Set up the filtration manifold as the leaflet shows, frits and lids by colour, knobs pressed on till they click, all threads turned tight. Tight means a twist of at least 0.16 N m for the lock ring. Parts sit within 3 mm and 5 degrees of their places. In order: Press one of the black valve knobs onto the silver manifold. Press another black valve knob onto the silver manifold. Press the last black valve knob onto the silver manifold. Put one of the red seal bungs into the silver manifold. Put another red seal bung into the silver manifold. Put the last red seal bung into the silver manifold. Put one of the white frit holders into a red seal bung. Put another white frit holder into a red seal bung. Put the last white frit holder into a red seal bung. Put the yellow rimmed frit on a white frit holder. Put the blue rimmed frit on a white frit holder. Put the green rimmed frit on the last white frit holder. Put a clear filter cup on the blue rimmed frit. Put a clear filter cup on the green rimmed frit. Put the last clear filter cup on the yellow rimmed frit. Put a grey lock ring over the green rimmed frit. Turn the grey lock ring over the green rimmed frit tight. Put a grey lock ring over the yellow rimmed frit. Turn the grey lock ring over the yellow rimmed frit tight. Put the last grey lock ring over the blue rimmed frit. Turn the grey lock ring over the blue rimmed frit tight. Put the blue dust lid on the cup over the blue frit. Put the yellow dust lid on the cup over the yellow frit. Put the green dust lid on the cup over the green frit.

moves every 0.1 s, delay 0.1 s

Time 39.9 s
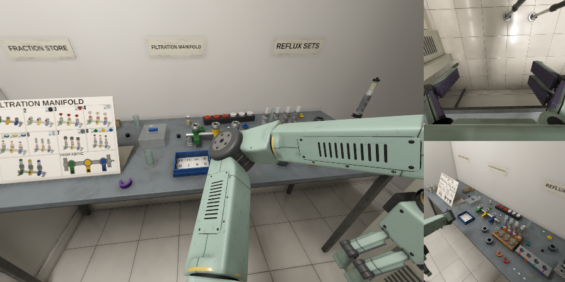C534 R571582277500600500400500492120e513563332

hold
R500497500
R500490500e500490500
R500482500e500482500
R500478500e500478500
R500482500e500481500
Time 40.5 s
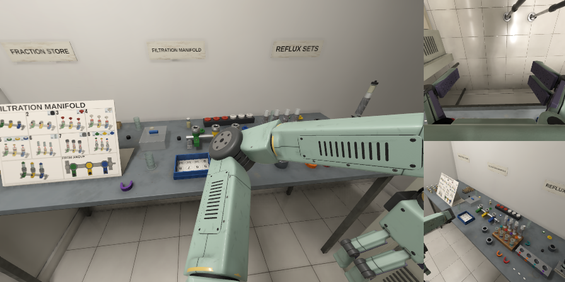C533 R571582277500600500400500492120e513564332

R500488500e500487500
hold
hold
hold
hold
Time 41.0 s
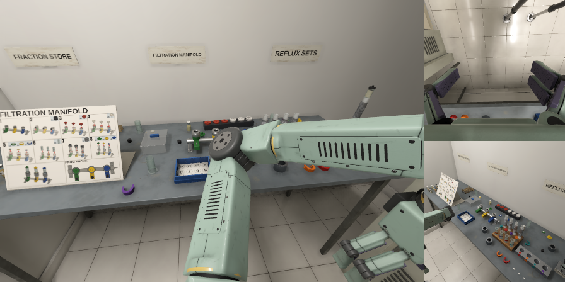C534 R571582277500600500400500492120e513563332

hold
B505498500
B513495500
B523492500
B531489500
B540486500
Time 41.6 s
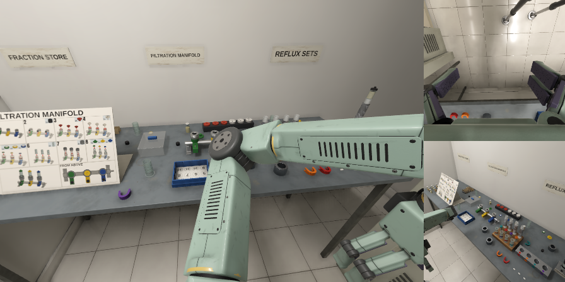C533 R571582277500600500400500492120e513563331

B548483500
B554480500
B560478500
B563477500
B567476499
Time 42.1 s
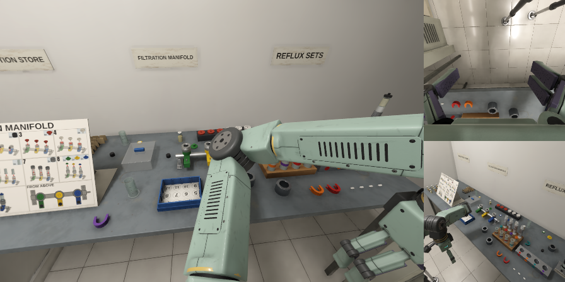C533 R571582277500600500400500492120e512563329

B567476499
B568475500
B566476500
B564476500
B559479500
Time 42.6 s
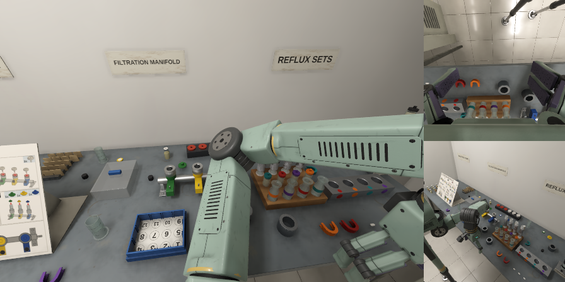C533 R571582277500600500400500492120e512563329

B553481500
B547483500
B540485500
B532488500
B523492500
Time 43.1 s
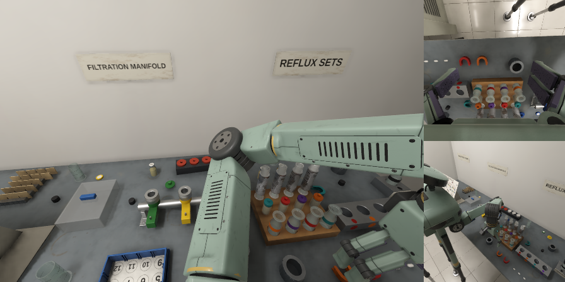C534 R571582277500600500400500492120e513563330

B514495500
hold
hold
hold
hold
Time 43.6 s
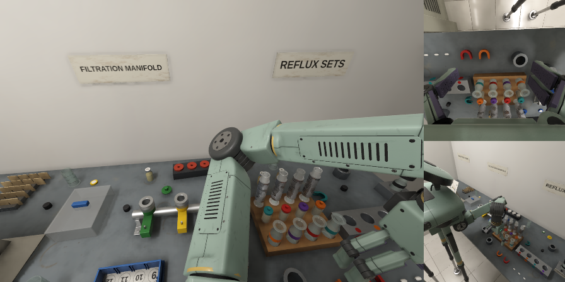C533 R571582277500600500400500492120e513563332

hold
R491500506500500500460e483495501
R480500512500500500460e463490502
R467500519500500500460e442486500
R459500523500500500460e427483494
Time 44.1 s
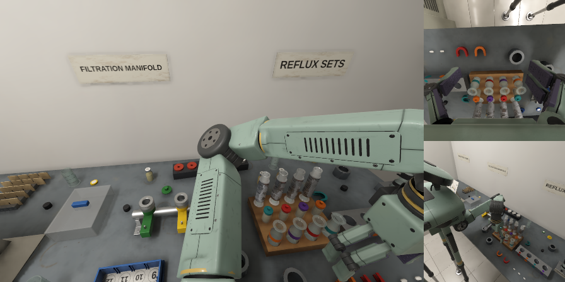C534 R566582280500600500400500492110e506561333

R453500528500499500460e416482485
R452499529500499500460e417487478
R450499529500500500460e419490470
R451500528500500501462e424491463
R450500529e429493456
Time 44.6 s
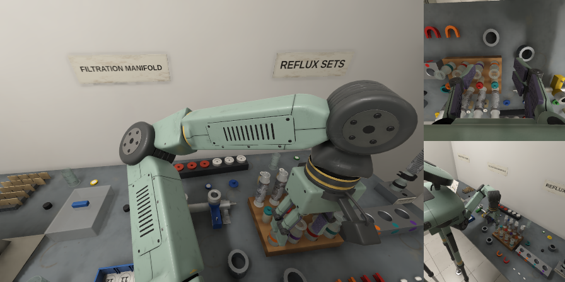C534 R541582295501600500400501491066e465555324

R450500529e436494451
R448500529e441494445
R448501527e449493442
R448501525500499500500e457495442
R447501523e465498445
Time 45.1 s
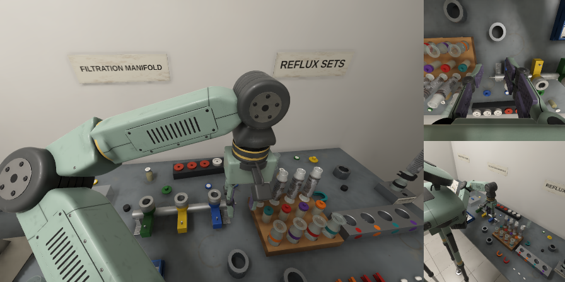C533 R515582309501600500400501491041e433552298

R445502522e471496443
R445503521e478496447
R445503519e483496450
R443504518e486502457
R443504516e490501460
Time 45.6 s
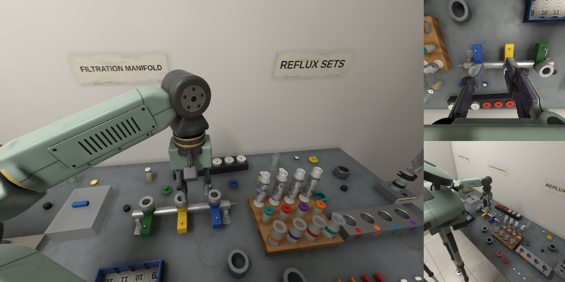C534 R487584319501600500400501490041e418551270

R443505514e492503465
R444504513e496497468
R443505513501499501500e496502473
R443507513e496508482
R445510513e494516490
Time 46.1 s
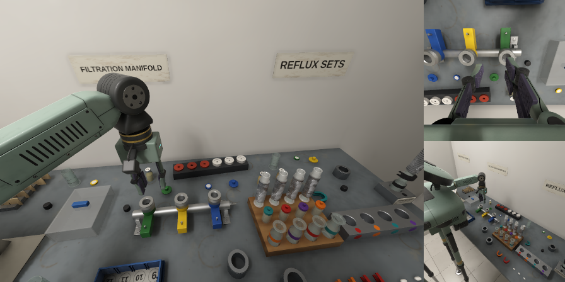C533 R457586326501600500401501490041e414552252

R445514513e497507489
R448519512500499501500e500499489
R457527509e498506492
R469534507e495516496
R482537505
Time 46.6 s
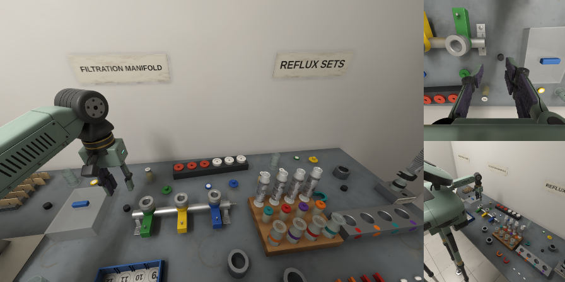C533 R432596331501600500401501489041e413556246

R494533503
R500522502
R501513501
hold
hold
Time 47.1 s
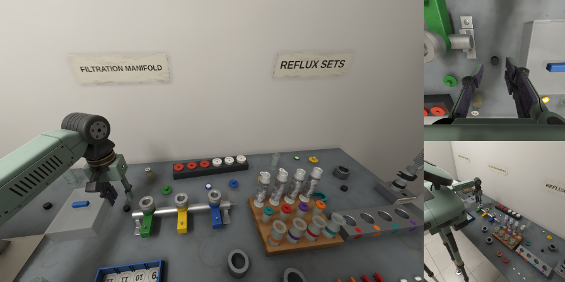C534 R429608332500600500401500489041e411564245

R500500500
hold
R500502500
R500509501
R500517501
R500522501
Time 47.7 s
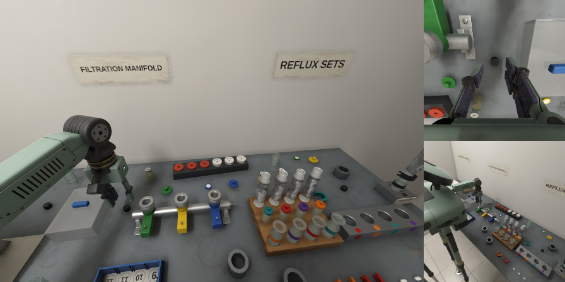C533 R428611333500600500401500489041e411564245

R500523501500500500489
R500520500
R500514500
R500507500
hold
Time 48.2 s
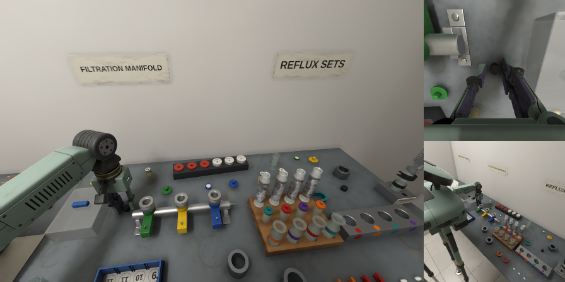C534 R429621333500600500401500489030e410570245

hold
R500500500500500500470
hold
hold
hold
hold
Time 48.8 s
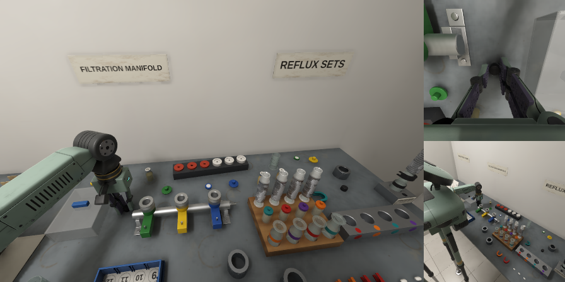C534 R428621333500600500401500489020e410570245

hold
hold
hold
hold
hold
R500489500
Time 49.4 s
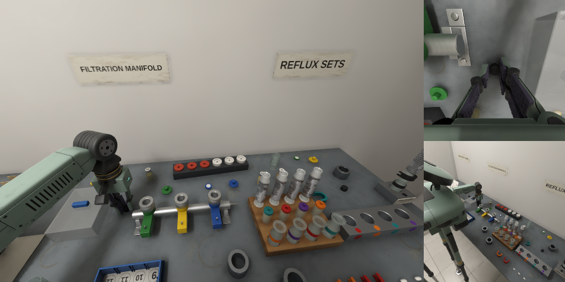C534 R428621333500600500401500489019e410570245

R500477500
R500463500
R501456499
R507455494
R515461487
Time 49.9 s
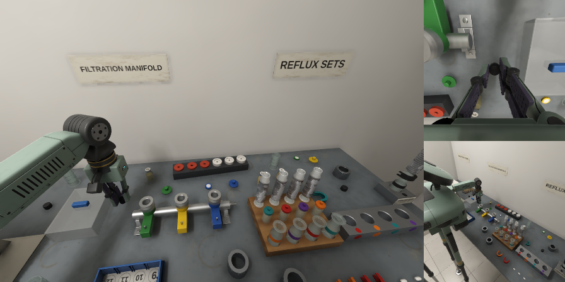C534 R429607333500600500401500489019e411563246

R526469477
R535478469
R538489466e505489477
R538495466
R533499470
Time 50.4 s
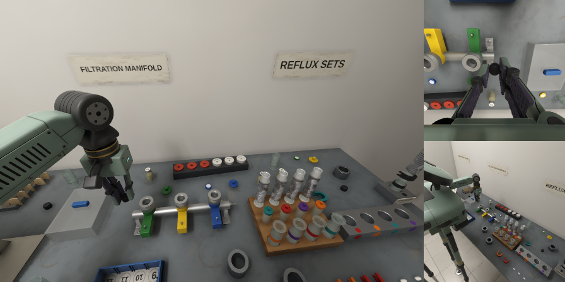C533 R442592321499600501401500489019e413555238

R525500478
R516501486
R509501493
R504501497
R502500499500500500500
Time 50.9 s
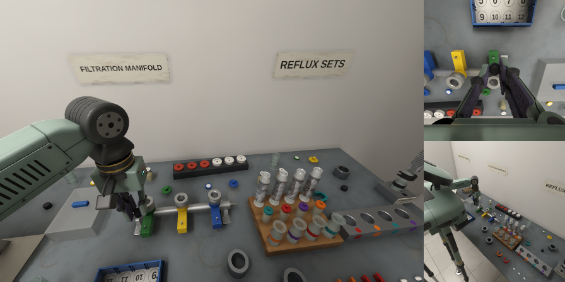C533 R454592310500600500401500489019e415554232

hold
hold
hold
R500510500
R500520500
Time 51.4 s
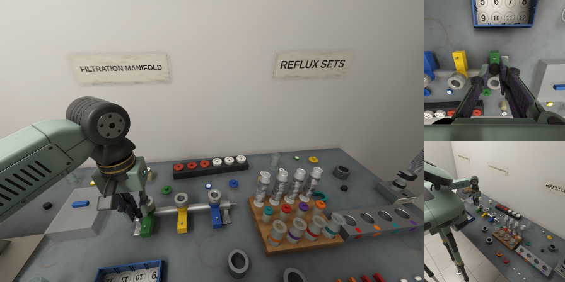C534 R455592310500600500401500489019e415554232

R500527499e497511496
R499527499e498510497
R500522500
R500517500
R500515500
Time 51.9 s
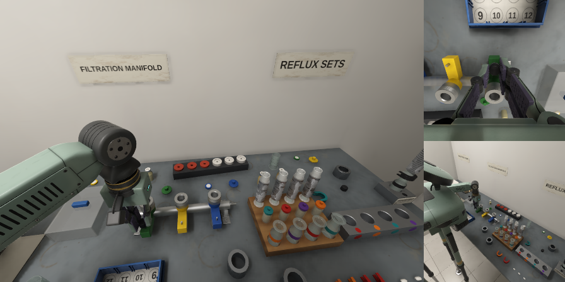C533 R454604310500600500401500489019e413559231

R500513500
R500512500
R500514500
R500515500
hold
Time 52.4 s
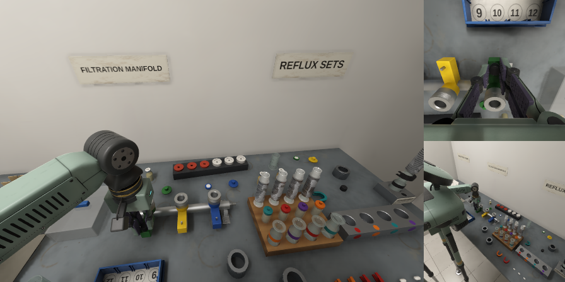C533 R454608311500600501401500488019e412562232

hold
hold
R500507500
R500504500
R499501499
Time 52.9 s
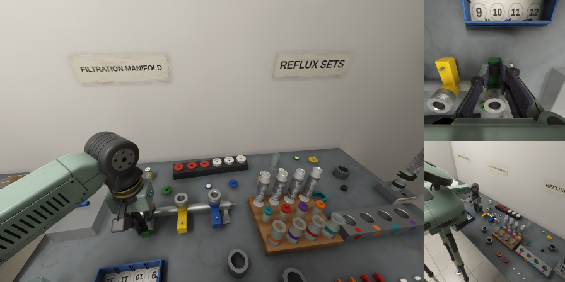C533 R454609310500600501401500488019e412562231

R499498499
hold
hold
R500498500499500501511
hold
hold
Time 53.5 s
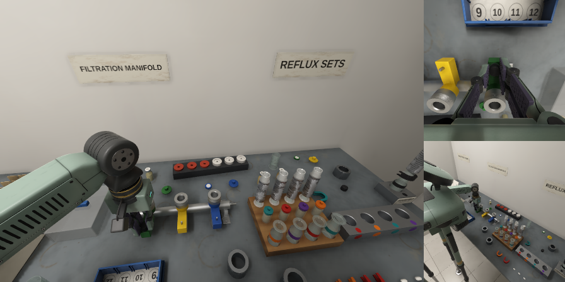C534 R455608310500600500401500489020e412561231

hold
R500498500
R500490499500498500500
R500480500500495500512
R500474500500489500500e506480497
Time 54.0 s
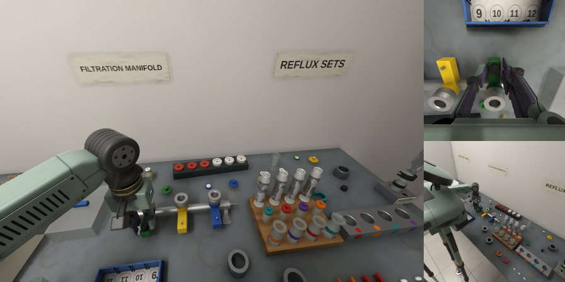C534 R455606310500600500401500488030e413560231

R499471501500484500500e508476496
R496471503500481500500e509476497
R493472507500480499500e509478500
R488474511500480499500e505485505
R485478514500481500500e499497512
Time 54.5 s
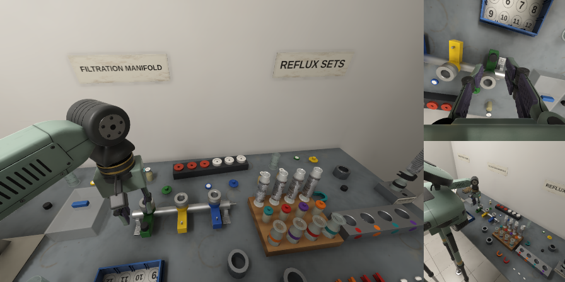C533 R453592311500600500408500461042e417549231

R483481516500481500500e499497514
R482483517500481500500e500497515
R480483518500481501500e499498516
R480486518500481501500e499500517
R480487518500481501500e499500517
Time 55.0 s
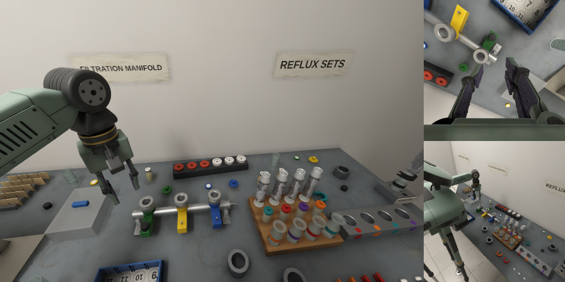C533 R444581320500600500427500432042e417547238

R480486519500480500500e500498516
R480486519500481500500e501497517
R480488519500482501500e500500518
R480489518500484501500e500500518
R482490517501487501500
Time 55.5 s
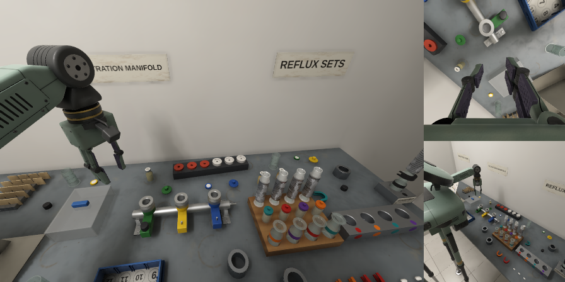C533 R434574329500600499454500411042e417546247

R487492512
R492495507e499505509
R497498503500500500500
hold
hold
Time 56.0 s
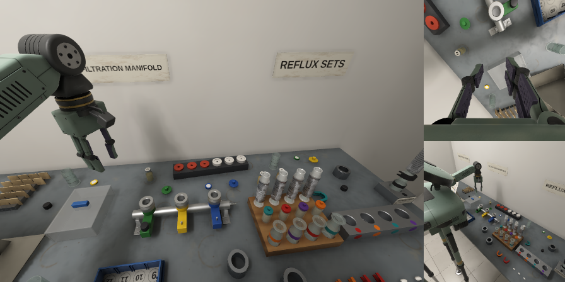C534 R428571335500600500465500406042e417547253

hold
R501500501
R505497504501501499500
R514491508503503497500
R524483514505506494500
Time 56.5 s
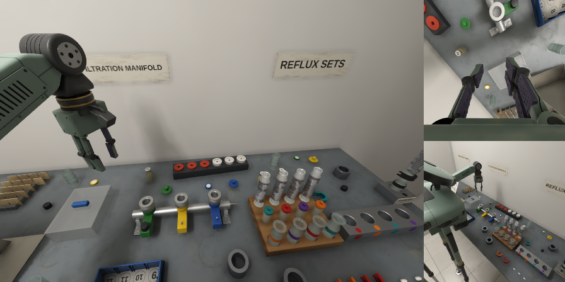C534 R428570335501600500464500407042e417547254

R535476518506509491500
R546468521508511488500e504502527
R556461521509514485500e505503532
R564454518510517482500e507504535
R571446512511520480500e511502539
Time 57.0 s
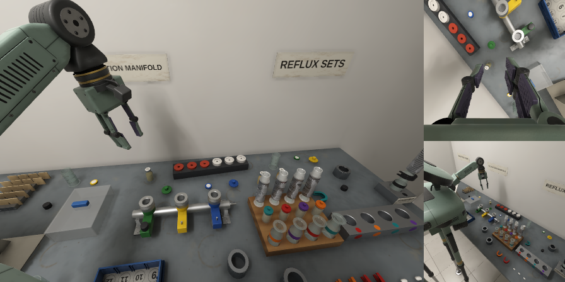C534 R448557344519598511451519415042e419547265

R575440503510523477500e514503542
R574435493509525475500e517504542
R571431482508527472500e520504543
R564428471507530471500e525505545
R554425461506533469500e529505547
